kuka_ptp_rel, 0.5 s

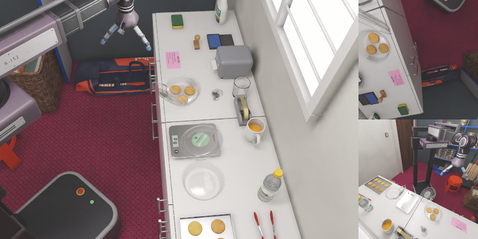R joints 4 54 94 0 -90 -94, 637 -43 347, 0 0 -100, 0 100 0, 142, tips 0 -109 127, 96 55 129, -96 55 129. Torso joints 963. Camera -102 -875 1337, 46 34 -82, 63 -77 3

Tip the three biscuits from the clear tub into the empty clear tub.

PTP_REL {A1 5.44, A2 30.9, A3 30.2, A4 0.05, A5 -0.01, A6 3.43}
